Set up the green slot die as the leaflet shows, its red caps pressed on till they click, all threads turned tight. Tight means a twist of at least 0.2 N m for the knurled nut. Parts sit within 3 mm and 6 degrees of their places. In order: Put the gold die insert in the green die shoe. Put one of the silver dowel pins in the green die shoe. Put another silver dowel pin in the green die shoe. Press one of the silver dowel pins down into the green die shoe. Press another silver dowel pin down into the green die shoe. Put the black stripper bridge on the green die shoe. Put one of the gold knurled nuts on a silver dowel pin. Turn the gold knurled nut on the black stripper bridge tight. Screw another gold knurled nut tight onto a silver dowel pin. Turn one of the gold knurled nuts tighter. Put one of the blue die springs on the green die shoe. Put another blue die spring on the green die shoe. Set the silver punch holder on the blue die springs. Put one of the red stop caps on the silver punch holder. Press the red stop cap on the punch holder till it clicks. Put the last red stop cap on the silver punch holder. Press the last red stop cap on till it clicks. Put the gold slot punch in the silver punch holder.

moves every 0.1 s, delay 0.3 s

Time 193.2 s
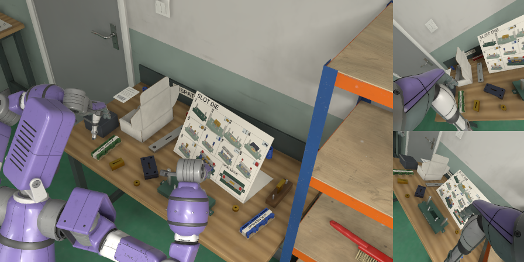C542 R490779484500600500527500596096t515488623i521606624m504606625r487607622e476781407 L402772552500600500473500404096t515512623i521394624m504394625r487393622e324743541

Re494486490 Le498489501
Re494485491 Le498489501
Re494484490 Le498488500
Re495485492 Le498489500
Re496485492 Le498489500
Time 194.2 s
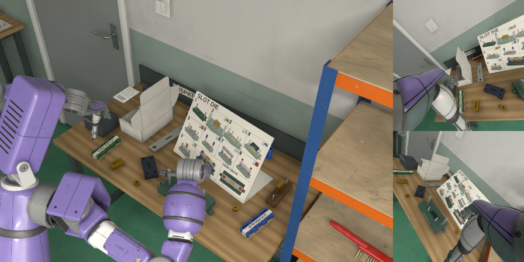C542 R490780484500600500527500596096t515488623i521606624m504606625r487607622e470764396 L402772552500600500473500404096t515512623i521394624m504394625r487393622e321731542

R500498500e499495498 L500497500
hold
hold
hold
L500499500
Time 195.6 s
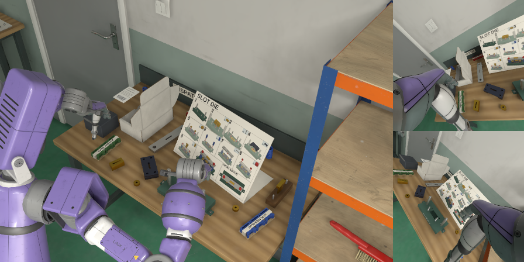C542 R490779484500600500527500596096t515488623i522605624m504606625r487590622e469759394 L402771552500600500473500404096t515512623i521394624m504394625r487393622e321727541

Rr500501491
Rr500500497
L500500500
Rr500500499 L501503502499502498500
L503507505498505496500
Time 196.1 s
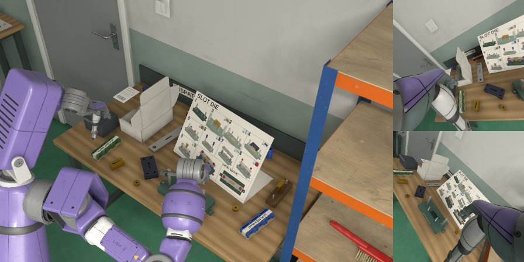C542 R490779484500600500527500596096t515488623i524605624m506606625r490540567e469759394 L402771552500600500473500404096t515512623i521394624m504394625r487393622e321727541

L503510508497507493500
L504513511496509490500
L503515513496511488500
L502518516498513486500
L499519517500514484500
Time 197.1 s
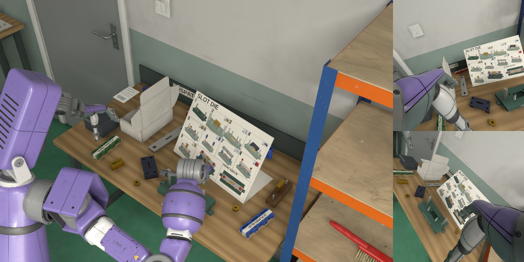C542 R490779484500600500527500596096t515488623i524605624m506606625r490540566e469759394 L404785563534594490444511418096t515512623i521394624m504394625r487393622e301748545

L467518508515509484500
L464516503516508485500
L463514498517507487500
L464512494517506490500
L466510491516506492500
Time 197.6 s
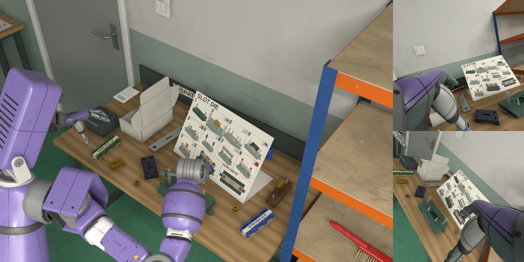C542 R490779484500600500527500596096t515488623i524605624m506606625r490540566e469759394 L390794570560580501438548438096t515512623i521394624m504394625r487393622e277765535

L469508489514505493500
L474505488512504495500e480500479
L479504489510503496500
L484503491507503497500
L491502494504502499500
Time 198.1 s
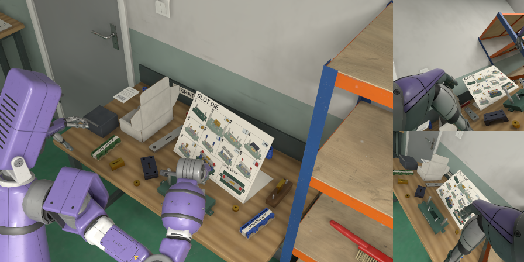C542 R490779484500600500527500596096t515488623i524605624m506606625r490540566e469759394 L372799566573566515442573463096t515512623i521394624m504394625r487393622e259772519

L496501497
hold
hold
R499501501i500498501
R494506504503498500500t500506501i500491501m500494500e498509499 Le500500500
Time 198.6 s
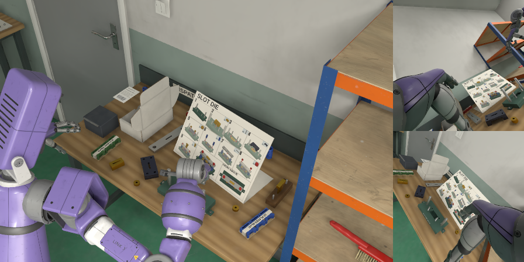C542 R490779484500600500527500596096t515488623i524605624m506606625r490540566e469759394 L366800563576562520443578473096t515512623i521394624m504394625r487393622e254771514

R487512509507496500500t500511501i500486501m500488500e494517496
R480518515511493501500t500511501i500488500m500488500
R474523519514492501500t500512500i500490499m500488500
R471526521516491501500t500513500i500489500m500488500
R469526523516490501500t500513500i500495500m500488500
R469526526513491501500t500506500i500494500m500495500
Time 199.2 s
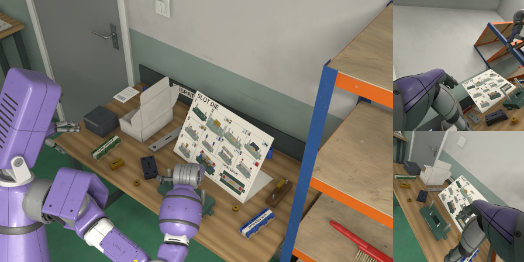C542 R485784488499600510521491597081t515498624i524592626m506596625r490540566e466764392 L366800563576562519443578473096t515512623i521394624m504394625r487393622e254770514

R468526528510492500500t500504500m500495500
R467525530507493500500t500505500
R466525532506494501500t501523497i499489499m500488498r500500498
R467524533505494501500t500502500i500498500m500498500r499500500
R467524533504494500500t500496500i500502500m500502500r500500501
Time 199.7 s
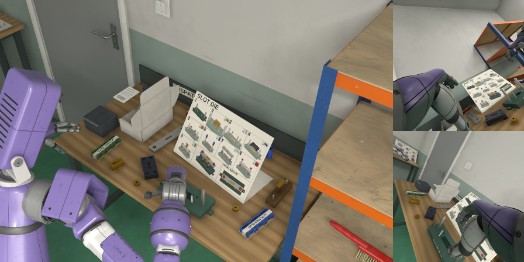C542 R468798503495594533505467594056t515511624i524581625m506583625r490540566e463772391 L366800563576562519443578472096t515512623i521394624m504394625r487393622e254770514

R469521532504495500500r500500501
R471519531504495500500
R474517529504495500500t500498500e515507536
R478515526503496500500e508515532
R480513525503497500500e497532527
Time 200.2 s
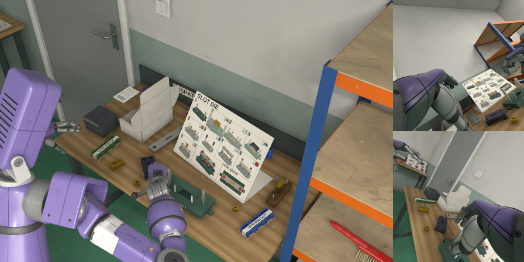C542 R450811521490591541495459591049t515516624i524579625m506579625r490540566e474773407 L366800563576562519443578472096t515512623i521394624m504394625r487393622e254770514

R478513529501496500500e488546530
R472515535498493498500e486547541
R468515540495491496500e487537555
R468514542491490495500e487526563
R469513543489489494500
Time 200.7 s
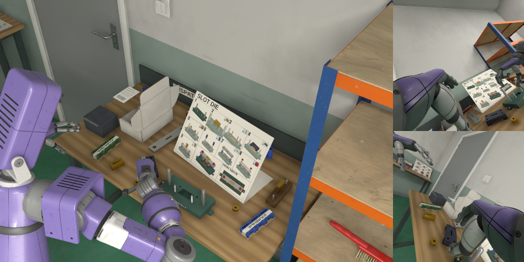C542 R436819536486589544488454588051t515514624i524580625m506580625r490540566e475787424 L366800563576562519443578472096t515512623i521394624m504394625r487393622e254771514

R470511543489489493500
R469510545488489493500
R469509545489489494500
R470512542489489494500
R474517537489490493500
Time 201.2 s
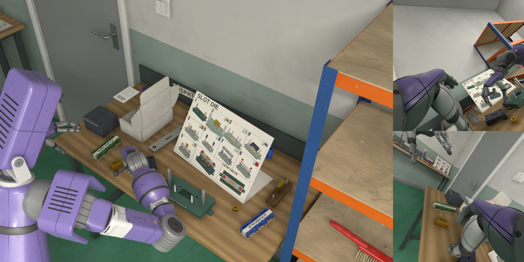C542 R419828558489596526466472590051t515514624i524580625m506580625r490540566e466801458 L366800563576562519443578472096t515512623i521394624m504394625r487393622e254771514

R482520527491492494500
R490520515494493496500
R497515505496496498500
R500507501
R501502500500500499500
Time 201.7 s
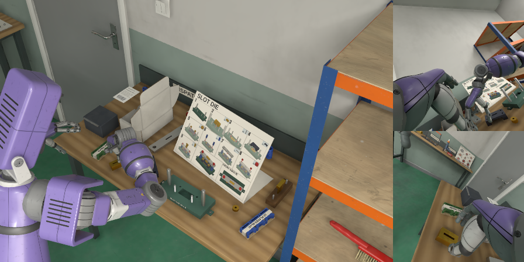C542 R404836578498600504447496584051t515514624i524580625m506580625r490540566e449798490 L366800563576562519443578472096t515512623i521394624m504394625r487393622e254771514

hold
hold
R500504500t500505500i500495500m500495500
R500509500
R500513500t500505500m500495500
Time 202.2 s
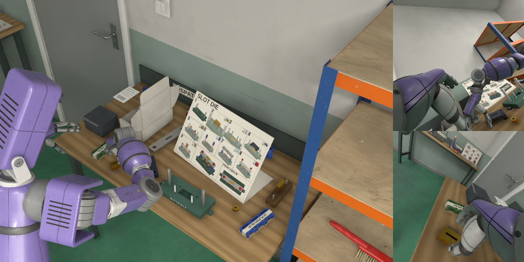C542 R404840579500600500443500582051t515514624i524580625m506580625r490540566e446797492 L366800563576562519443578472096t515512623i521394624m504394625r487393622e254771514

R499515500t500504500i500496500m500495500
R499513500t500504500i500496500m500495500
R500510500i500496500m500495500
R500505500t500504500i500496500m500495500
Rt500504500i500496500m500496500
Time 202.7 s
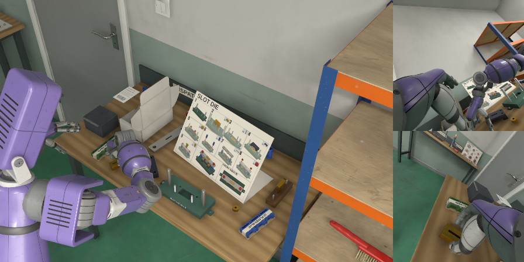C542 R404845579500600500443500582040t515519624i524575625m506574625r490540566e445799492 L366800563576562519443578472096t515512623i521394624m504394625r487393622e254771514

Rt500504500i500496500m500496500
Rt500499500i500496500m500495500
Ri500496500
R500501500i500496500m500501500
Ri500496500
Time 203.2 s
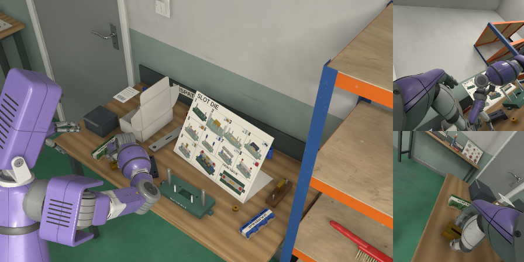C542 R403848579500600500443500582029t515524624i524568625m506567625r490540566e444800491 L366800563576562519443578472096t515512623i521394624m504394625r487393622e254771514

Rt500507499i500498500m500497499
Rt501521495i499493497m500489496r500500498
Rt503532489i498487495m500484493r500500497
Rt504535487i498484494m499484493r500500497
Rm499483493r500500497
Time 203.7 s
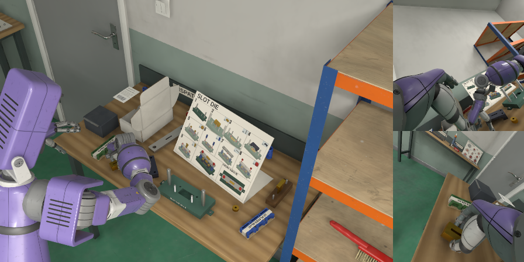C542 R403848579500600500443500582028t515522624i524564626m506566625r490540566e444800491 L366800563576562519443578472096t515512623i521394624m504394625r487393622e254771514

Ri497484494r500500497
Rr500500497
Rr500500497
hold
Rr500501497
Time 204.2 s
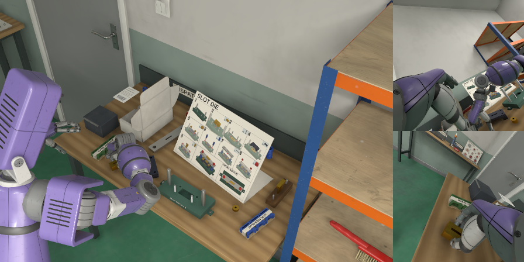C542 R403848579500600500443500582024t515525624i524564625m506564625r490540562e444800491 L366800563576562519443578472096t515512623i521394624m504394625r487393622e254771514

hold
hold
R503491497500502500500r500501499
R508483492500505500500
R519479483501510500500
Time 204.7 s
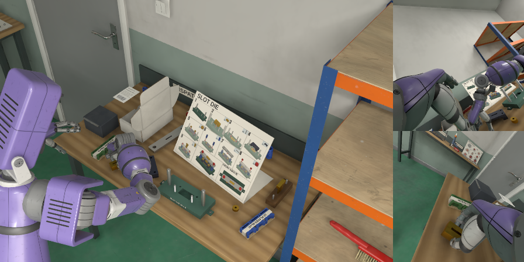C542 R403848579500600500443500582024t516525624i523564625m506564625r490541557e444800491 L366800563576562519443578472096t515512623i521394624m504394625r487393622e254771514

R529480474502514500500
R534479469502517499500
R534480468501518499500
R535481468501518499500
R535481468501517499500
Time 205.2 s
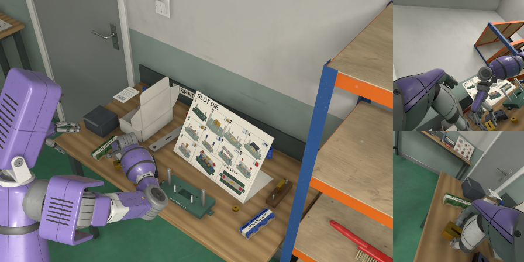C542 R411840572501600502456499590024t516525624i523564625m506564625r490542556e453800483 L366800563576562519443578472096t515512623i521394624m504394625r487393622e254771514

R536481467501518499500
R536481467501518499500
R537481467501517499500e522481465
R538481468501516499500e522476465
R538483470501515499500
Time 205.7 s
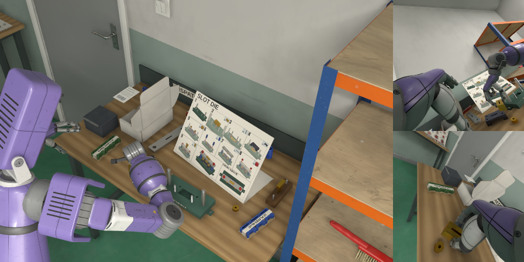C542 R431830554504600504488496599024t516525624i523564625m506564625r490542556e467798464 L366800563576562519443578472096t515512623i521394624m504394625r487393622e254771514

R540486472501516499500
R540489477501518499500
R537493483501518499500
R534499489501518499500t502534487m499483492r500501499
R532504495501518498500
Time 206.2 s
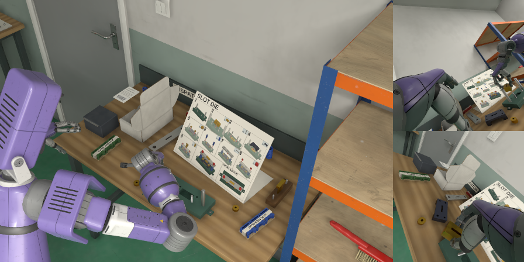C542 R452821537507600506519493598024t516525624i523564625m506564625r490542556e478785444 L366800563576562519443578472096t515512623i521394624m504394625r487393622e254771514

R533512501501518498500
R533520505502517499500
R527531504501512499500
R519537503500505499500
R510534502e495511500
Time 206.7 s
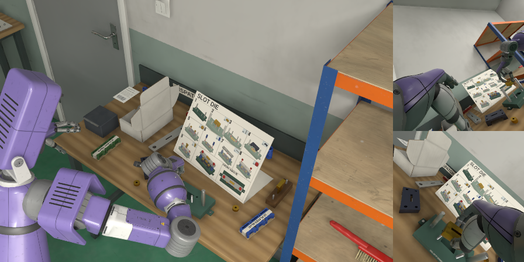C542 R471822533511599505551490585024t515525624i523564625m506564625r490543555e480781438 L366800563576562519443578472096t515512623i521394624m504394625r487393622e254771514

R503526501e496508500
R500513500e498504500
hold
hold
hold
